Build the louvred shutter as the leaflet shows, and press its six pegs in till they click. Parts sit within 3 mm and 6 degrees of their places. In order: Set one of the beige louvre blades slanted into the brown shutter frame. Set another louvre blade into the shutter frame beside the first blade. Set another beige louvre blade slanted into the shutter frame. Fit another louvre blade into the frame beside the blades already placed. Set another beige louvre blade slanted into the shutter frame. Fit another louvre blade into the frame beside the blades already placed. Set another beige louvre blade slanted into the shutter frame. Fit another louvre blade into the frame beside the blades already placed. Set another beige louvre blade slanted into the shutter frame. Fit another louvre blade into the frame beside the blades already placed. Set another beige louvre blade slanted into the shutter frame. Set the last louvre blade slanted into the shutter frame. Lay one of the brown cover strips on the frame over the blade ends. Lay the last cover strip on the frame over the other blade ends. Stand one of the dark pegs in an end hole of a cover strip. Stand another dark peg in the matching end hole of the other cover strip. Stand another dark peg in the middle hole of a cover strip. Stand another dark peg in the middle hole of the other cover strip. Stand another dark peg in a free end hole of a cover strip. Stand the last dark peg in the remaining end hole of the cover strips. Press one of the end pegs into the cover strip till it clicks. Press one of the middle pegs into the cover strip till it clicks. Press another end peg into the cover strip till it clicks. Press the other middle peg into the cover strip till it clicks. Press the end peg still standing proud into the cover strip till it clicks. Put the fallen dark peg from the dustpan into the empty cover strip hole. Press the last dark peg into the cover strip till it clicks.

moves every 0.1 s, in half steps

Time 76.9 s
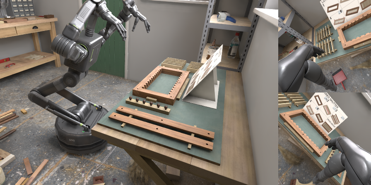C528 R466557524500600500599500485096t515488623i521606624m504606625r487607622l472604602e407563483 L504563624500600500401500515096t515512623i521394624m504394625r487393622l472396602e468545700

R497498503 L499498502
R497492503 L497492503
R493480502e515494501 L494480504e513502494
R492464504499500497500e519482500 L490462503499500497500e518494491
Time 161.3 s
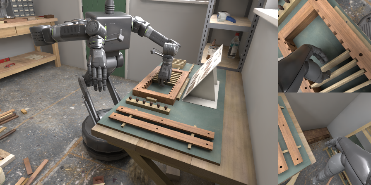C528 R464586432500600500521500402096t515488623i521606624m504606625r487607622l472604602e384550482 L545625530521584551535445576027t515474624i523432625m506432625r490460563l478460557e564585596

Lr500500502
L497486497r500500502l500500502
L493464485
L499450502495500502500l501500501
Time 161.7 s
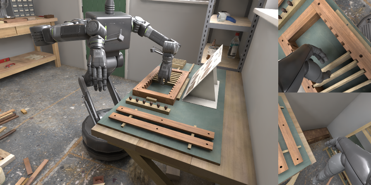C528 R464586432500600500521500402096t515488623i521606624m504606625r487607622l472604602e384550482 L544621528521584550535446576028t515475624i523432625m506432625r490460566l478460559e564584594

L514452545490500505500
L528466590485498506500e541492603
L535482612485498507500e539492632
L538492617485500507500
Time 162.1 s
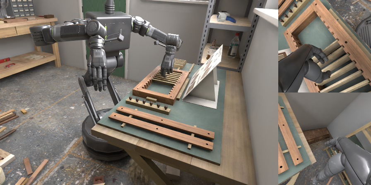C528 R464586433500600500521500402096t515488623i521606624m504606625r487607622l472604602e384550482 L549615545517589541537455582028t515475624i523432625m506432625r490460566l479460559e571582612

L537496614485500507500
L537496614485500506500
L537496614485498506500
L538496617485498507500
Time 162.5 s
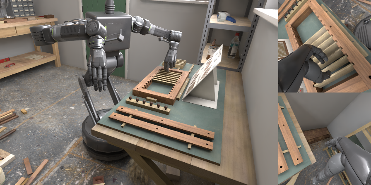C528 R464586432500600500521500402096t515488623i521606624m504606625r487607622l472604602e384550482 L557615568513594531538467586028t515475624i523432625m506432625r490460566l479460559e572576645

L538496617485500507500
L538494617485500507500
L537494614485500507500
L537494612485498506500e424350586
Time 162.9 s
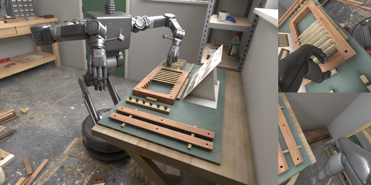C528 R464586433500600500521500402096t515488623i521606624m504606625r487607622l472604602e385550482 L563615589508597521540477589028t515475624i523432625m506432625r490460566l479460559e562548674

L539492613485498506500e419384567
L539494613483498505500
L538498615483498505500
L530510595487500506500
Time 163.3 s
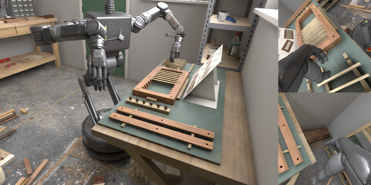C528 R464586433500600500521500402096t515488623i521606624m504606625r487607622l472604602e385550482 L572614615504600509539490592028t515475624i523432625m506432625r490460566l479460559e546529687

L518528559492502504500
L508532526497502501500
L502518505
hold
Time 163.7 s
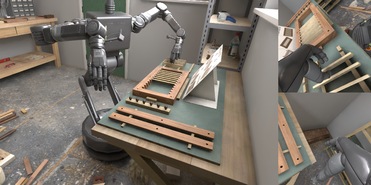C528 R464586433500600500521500402096t515488623i521606624m504606625r487607622l472604602e385550482 L574619620503600506539493592028t515475624i523432625m506432625r490460566l479460559e544530689

hold
hold
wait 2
L499498497
L497498497
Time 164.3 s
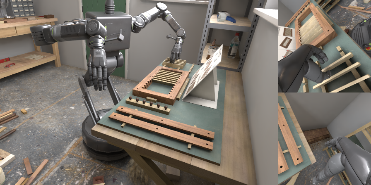C528 R464586433500600500521500402096t515488623i521606624m504606625r487607622l472604602e385550482 L574619620503600507540493592028t515475624i523432625m506432625r490460566l479460559e544530689

hold
hold
hold
L500510500t500495500i501504500m500504500
L500522500
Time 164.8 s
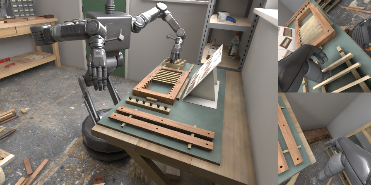C528 R464586433500600500521500402096t515488623i521606624m504606625r487607622l472604602e385550482 L574620620503600507540493592026t515474624i523432625m506433625r490460566l479460559e544530689

L498530499t500495500i500504500m500504500
L498526499t500496500i500504500m500504500
L500516500t500496500i500504500m500504500
Lt500496500i500504500m500504500
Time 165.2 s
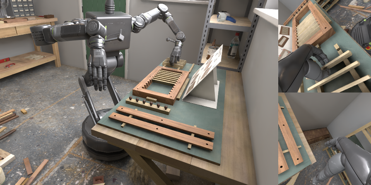C528 R464586433500600500521500402096t515488623i521606624m504606625r487607622l472604602e385550482 L574625620503600507540493592014t515468624i524438625m506438625r490460566l479460559e546532688

Lt500496500i500504500m500504500
Lt500496500i500504500m500504500
Lt500496500i500505500m500504500
Lt500496500i500505500m500504500
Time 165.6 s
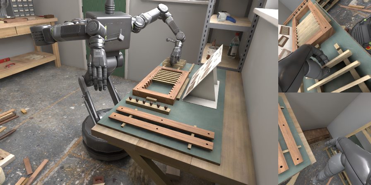C528 R464586433500600500521500402096t515488623i521606624m504606625r487607622l472604602e385550482 L574625620503600507540493592006t515464624i524442625m506442625r490460566l479460559e547532688

Lt500501500i500505500m500504500
Lt502484494i498507497m500506497r500500499l500500499
Lt504467484i496514493m499513492r500500497l500500498
L498494499t507456473i495519489m498518488l500500497
